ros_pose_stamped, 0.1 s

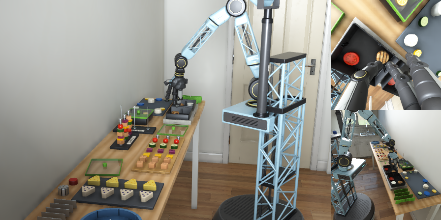R 548 192 990, 20 -8 -98, 89 -40 21, 10, tips 0 -21 184, 30 64 189, 0 12 189, -30 67 188. Base. Camera -1099 2315 1688, 61 -75 -27, -77 -63 0
pose: {position: {x: 0.5477, y: 0.1921, z: 0.9897}, orientation: {x: 0.835, y: 0.540, z: 0.061, w: 0.087}}
gripper: {position: 0.0099}
thumb: {thumb_x: 0.0000, thumb_y: -0.0213, thumb_z: 0.1839}
index: {index_x: 0.0303, index_y: 0.0639, index_z: 0.1889}
middle: {middle_x: 0.0000, middle_y: 0.0118, middle_z: 0.1890}
ring: {ring_x: -0.0303, ring_y: 0.0674, ring_z: 0.1882}
base: {forward: 0.0000, left: 0.0000, turn_left: 0.000}

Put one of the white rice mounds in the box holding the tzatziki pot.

gripper: {position: 0.0279}
thumb: {thumb_x: 0.0000, thumb_y: -0.0413, thumb_z: 0.1819}
index: {index_x: 0.0303, index_y: 0.0839, index_z: 0.1829}
middle: {middle_x: 0.0000, middle_y: 0.0110, middle_z: 0.1889}
ring: {ring_x: -0.0303, ring_y: 0.0804, ring_z: 0.1842}
base: {forward: 0.0001, left: 0.0000, turn_left: 0.000}
